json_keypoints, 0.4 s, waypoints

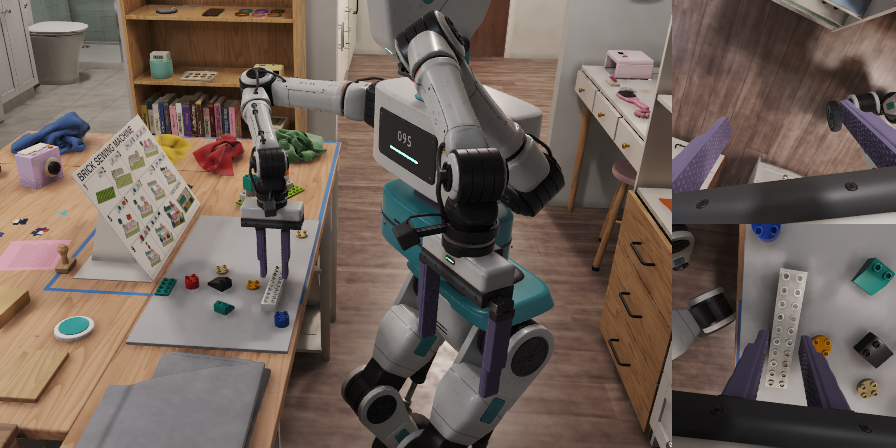R 349 -190 61, 0 0 -100, 84 -55 0, 36. L 354 471 287, 0 0 -100, 0 -100 0, 128. Base. Camera 838 1064 861, -41 -79 -45, -89 45 1
{"right": {"points": [348.9, -190.0, 180.9, 325.8, -174.8, 60.8, 373.0, -205.5, 61.0]}, "left": {"points": [354.4, 470.9, 406.6, 354.3, 397.0, 286.6, 354.6, 545.0, 286.7]}, "base": [0.0, 0.0, 0.000]}

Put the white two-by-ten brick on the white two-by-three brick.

{"right": {"points": [350.1, -189.5, 161.5, 326.0, -174.0, 41.7, 373.2, -204.7, 41.4]}, "left": {"points": [354.5, 470.8, 406.7, 354.4, 396.9, 286.6, 354.6, 544.9, 286.8]}}
